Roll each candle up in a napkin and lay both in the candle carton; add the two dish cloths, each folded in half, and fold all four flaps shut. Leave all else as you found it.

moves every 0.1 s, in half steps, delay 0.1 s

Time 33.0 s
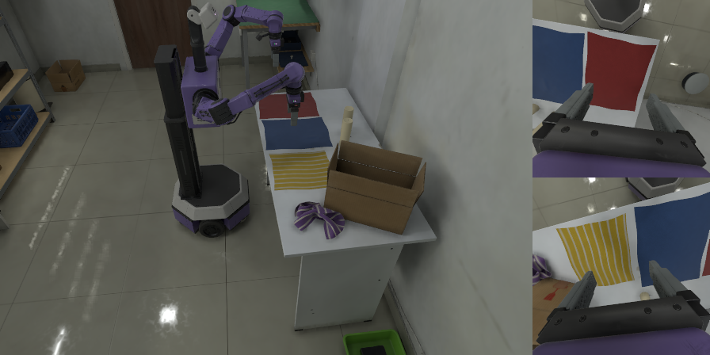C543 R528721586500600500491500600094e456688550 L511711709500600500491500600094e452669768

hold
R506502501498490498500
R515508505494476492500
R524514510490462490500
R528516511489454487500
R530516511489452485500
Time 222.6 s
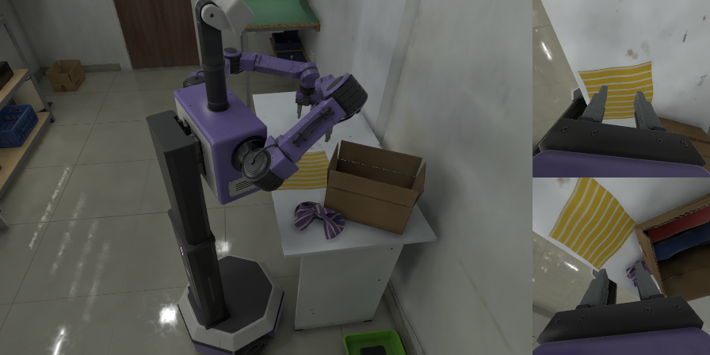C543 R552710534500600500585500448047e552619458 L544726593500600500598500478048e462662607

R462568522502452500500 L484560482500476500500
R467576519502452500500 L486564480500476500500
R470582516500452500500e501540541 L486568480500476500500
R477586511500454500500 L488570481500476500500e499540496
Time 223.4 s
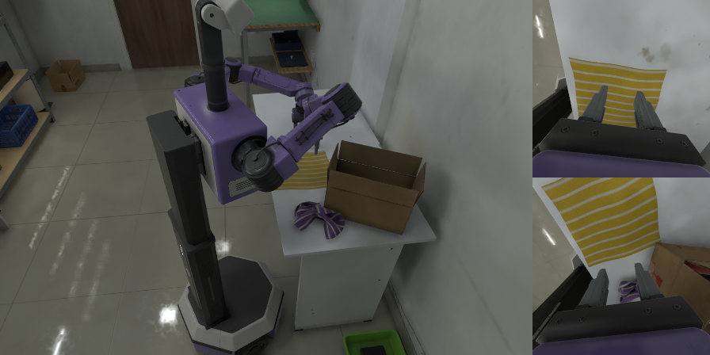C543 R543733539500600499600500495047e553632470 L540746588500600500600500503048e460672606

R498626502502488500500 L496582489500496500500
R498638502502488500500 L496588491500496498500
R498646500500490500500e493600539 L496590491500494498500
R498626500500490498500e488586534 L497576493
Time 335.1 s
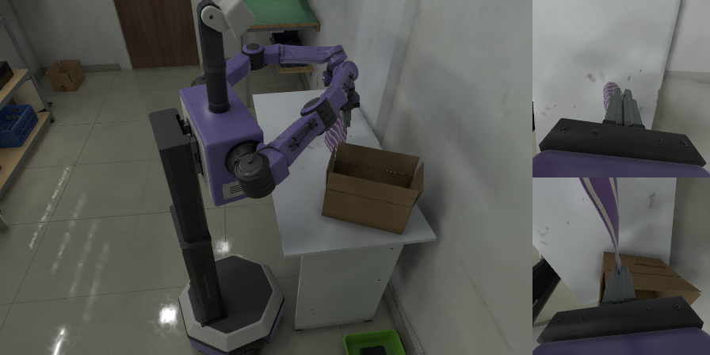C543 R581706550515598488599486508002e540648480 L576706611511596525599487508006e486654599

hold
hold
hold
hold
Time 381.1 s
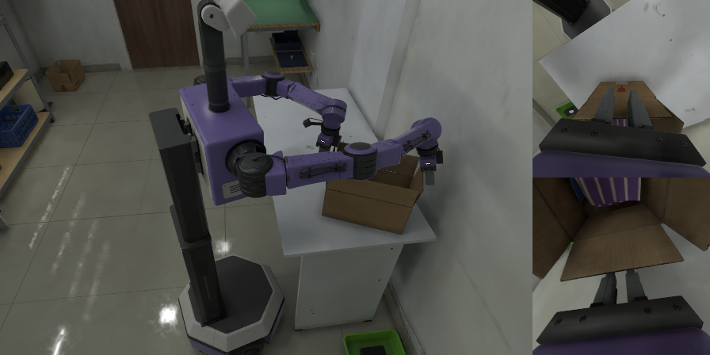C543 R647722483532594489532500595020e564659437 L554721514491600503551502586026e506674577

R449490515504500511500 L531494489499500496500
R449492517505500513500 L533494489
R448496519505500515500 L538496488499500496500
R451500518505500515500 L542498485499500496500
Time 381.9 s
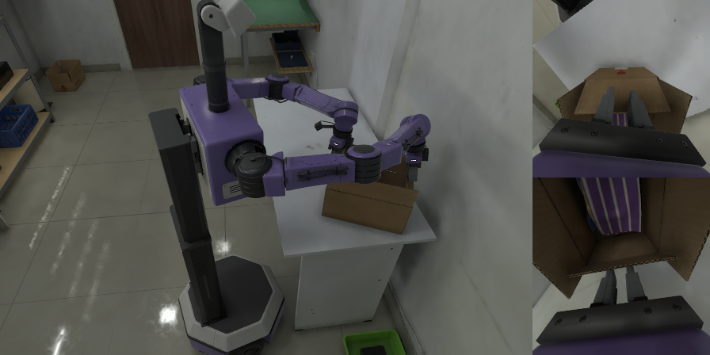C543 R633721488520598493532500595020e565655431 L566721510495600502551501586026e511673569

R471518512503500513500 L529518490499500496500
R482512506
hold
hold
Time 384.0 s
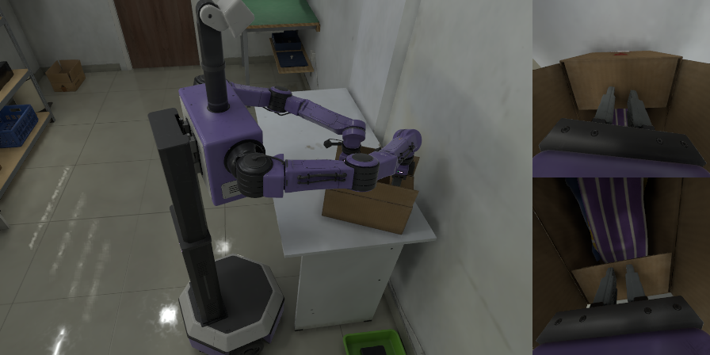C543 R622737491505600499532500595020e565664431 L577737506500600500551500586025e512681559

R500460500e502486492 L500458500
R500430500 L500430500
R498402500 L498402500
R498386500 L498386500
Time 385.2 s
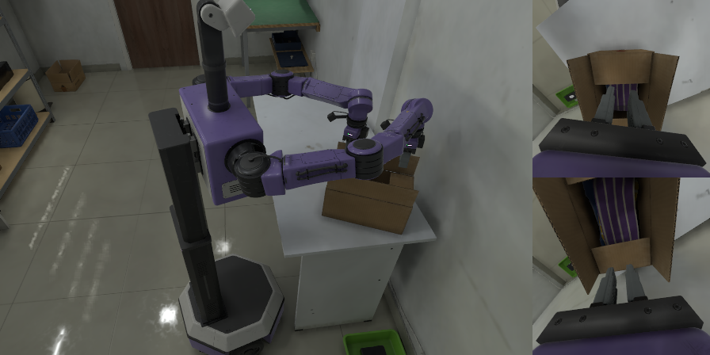C543 R622708491505600498532500595020e564649429 L577708506500600500551500586026e515664561

hold
R477498476505500497480 L511498517495498497474
R455496455508500494500 L525496534489498493500
R434494438512500491500 L538496550483496492500
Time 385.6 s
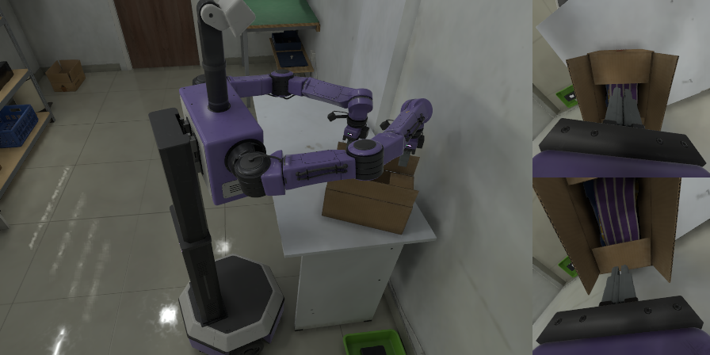C543 R621708490506600499532499595000e565649428 L578707507500600499551500586000e515664561

R422494435512500491500 L543496553482496490500
R417494440512500491500 L545498555482494490500
R413496448512500491500 L548498558482494490500
R411498457512500491500 L550500559482494490500
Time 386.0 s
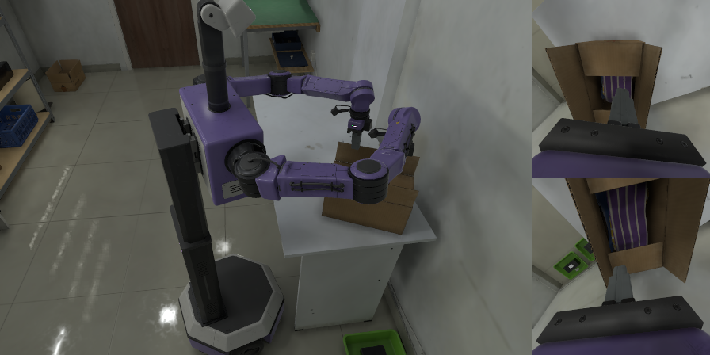C543 R610707480512599506532491594000e562649407 L585707515506599490549506587000e513666566

R409500465512502491500e460516407 L554500559480494489500
R407500469510502490500e459520417 L557502558480494489500
R404502472511502488500 L559504558478492489500
R401502477509502488500 L560506559478492487500
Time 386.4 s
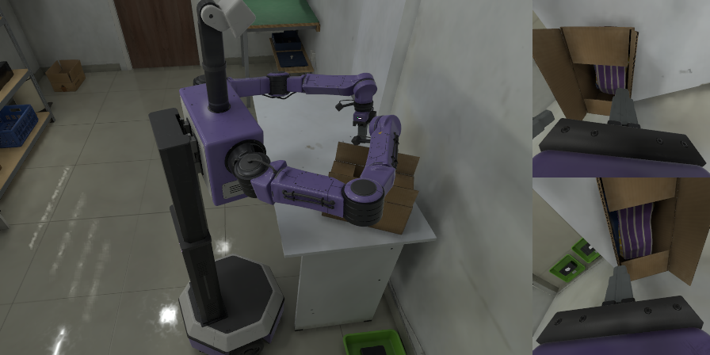C543 R596707474518598512532483593000e556651391 L593707525511597480547513587000e511669569

R403508484509502488500 L561510557478492487500
R428534492 L545534539484494490500
R459562499 L524564520
R487586505502500500500 L508588502
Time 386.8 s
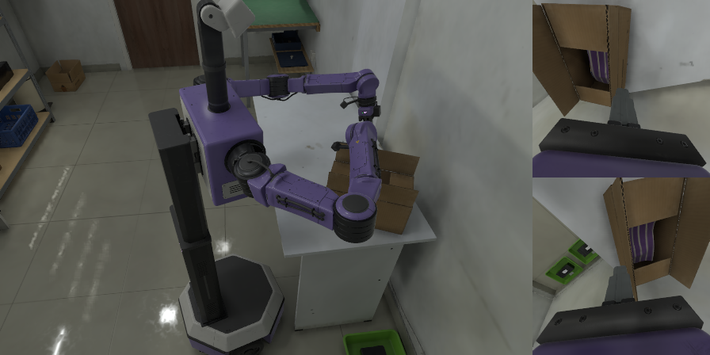C543 R582709472524596516531476592000e550653382 L601709533517594470544520587000e511671568

R502590511 L500592490
R507568522 L495568478
R509538531 L489538467
R510512535505500497500 L485510460496500501500
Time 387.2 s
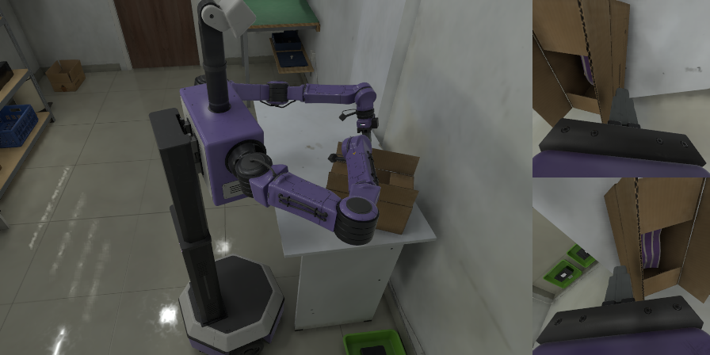C543 R582722474524596517532476592000e551657383 L602723531518593469544521587000e510678567

R510498535509500496500 L484496455493500503500
R512496536513500495500 L482494453489500504500
R513498540515500495500 L482494451485500505500
R515502544516500493500 L482500451483500504500
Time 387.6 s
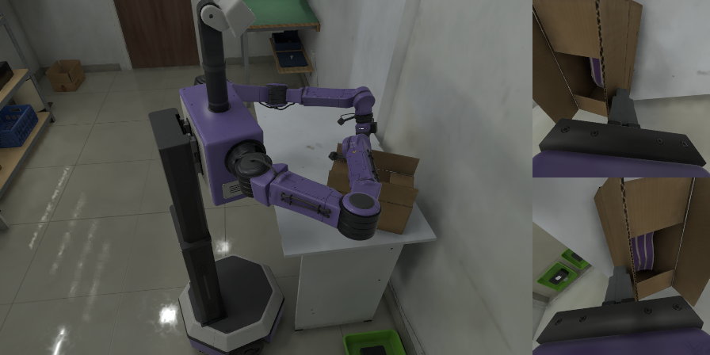C543 R584722479525594521531471591000e553657386 L599723524517592466544524587000e510680567

R516504547516500493500 L484504453482500506500
R514510546518500494500 L484512455482500506500
R513518544518500494500e509524512 L485518458484500507500
R512526540517500496500e506528512 L486524462484500507500
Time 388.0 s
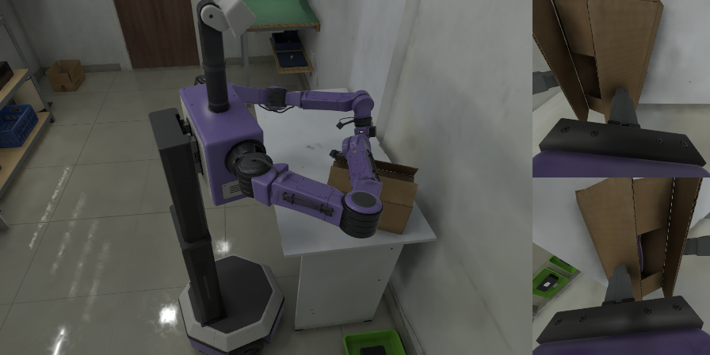C543 R586723487528591529530463588000e555659389 L597724517514589457543533584000e509683566

R513530534515500495500 L488528464485500505500
R511534531513500495500 L488534471487500505500
R510536527 L490538473489500504500
R507540522507500497500 L491540477
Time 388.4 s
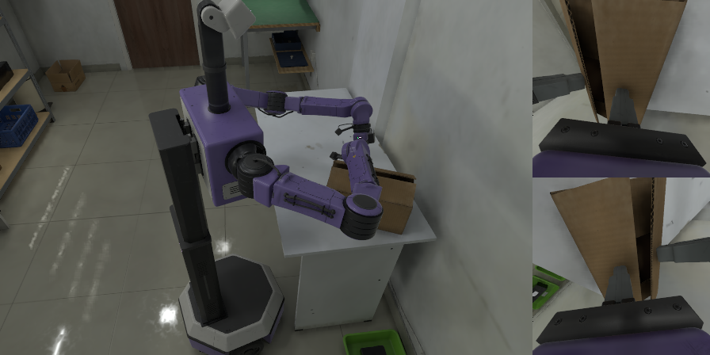C543 R588728492530588536529455584000e556663391 L595728511512586450542541581000e509687564

R506538518 L492538482
R502532511 L496530489
R501520506 L497520493
hold
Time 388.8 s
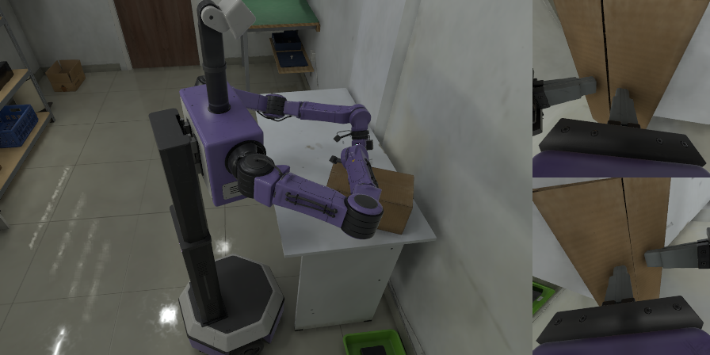C543 R589734495531587538529453583000e558666393 L594734509511585448542543580000e508691563

hold
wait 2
R500490500 L498492500
R498476498 L500478502
R496452489 L504454511
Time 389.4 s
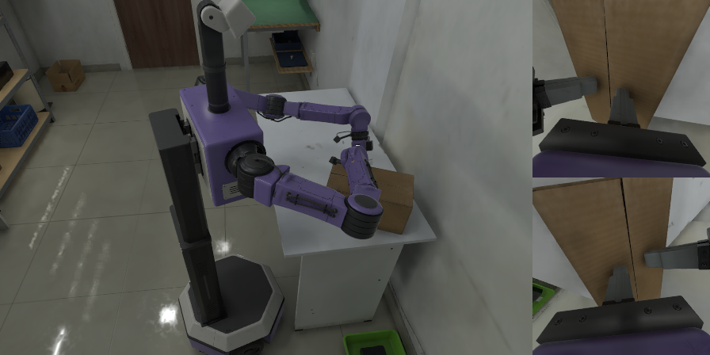C543 R589734495531587538529453583000e558666394 L594734509511585449542543580000e508691562

R492434480 L508434520
R492444480 L506442520
hold
R497488495
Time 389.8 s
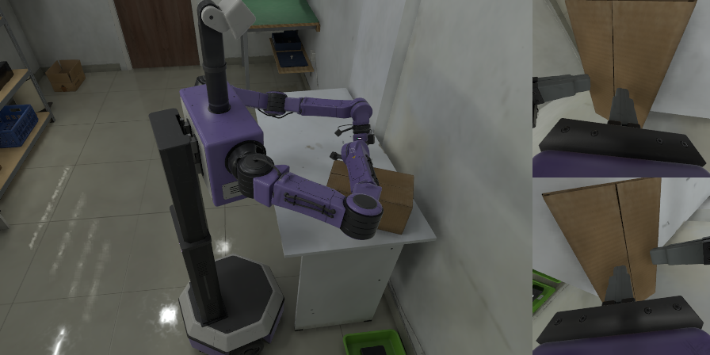C543 R588726493531587538529453583000e556662390 L595726511511585448542543580000e509687564

hold
R502498500
hold
R498490489498500500540 L493490515502502498540
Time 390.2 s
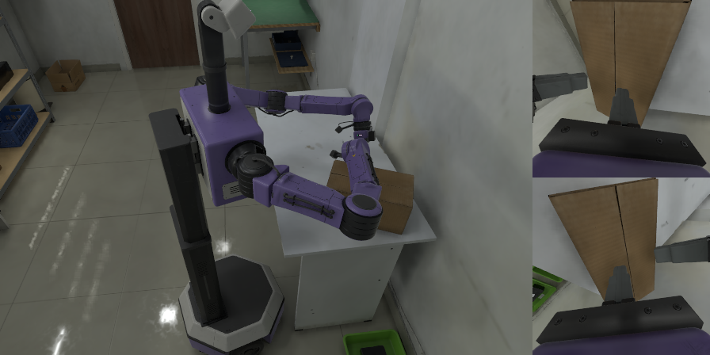C543 R588725492531587538529453583000e556662390 L595725511511585448542543580000e509686565

R495474470493500503540 L478476542507506497540
R492460453491498504540 L466460570512510494540
R491450442488498506540 L456450586513512495540
R487446438488498506540 L452446592516514493540
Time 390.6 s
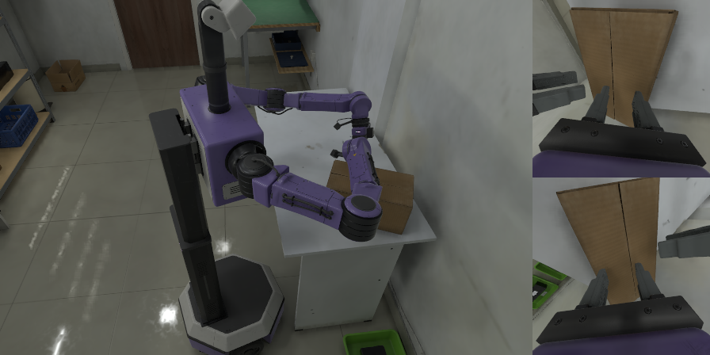C543 R588722489530588536529455584048e554660387 L593722516511586451544540580042e507686569

R488444436486500507517 L452444594515514495523
R488444436486500507500 L452444594517514496500
R490446436486500507500 L452444594515514495500
R488446436488498508500 L452444594515514495500e460466561
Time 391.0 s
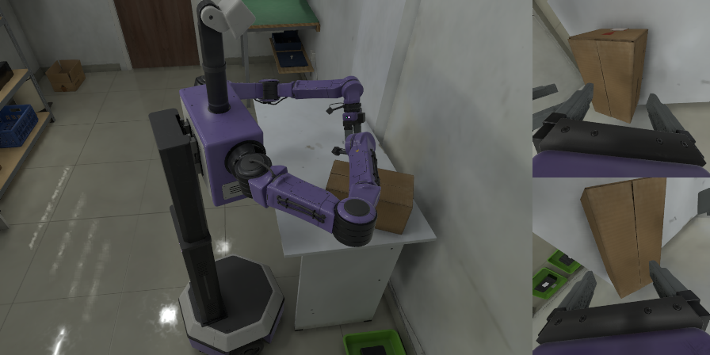C543 R586713479528591531530462587094e550657381 L585713530511590457551532580094e502681581

R488446436486498507500e471494467 L452444594515514495500
R488444436486500507500 L452444594515514495500
R488444436486500507500 L454444594517514496500
R490454444488500508500 L462454577513512495500
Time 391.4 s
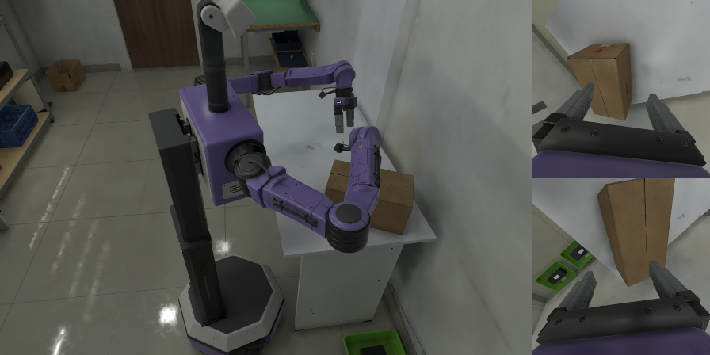C543 R584705469524594525530468590094e545655376 L578705545511593464557524579094e495676591

R494470464 L474468552
L486486526504504499500
hold
L500500502
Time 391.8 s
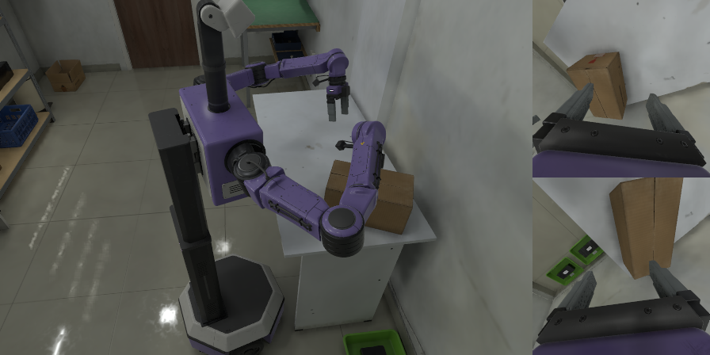C543 R583699462522596520531474591094e542654373 L573699555512594469562518577094e490671596

R500500500
hold
hold
hold
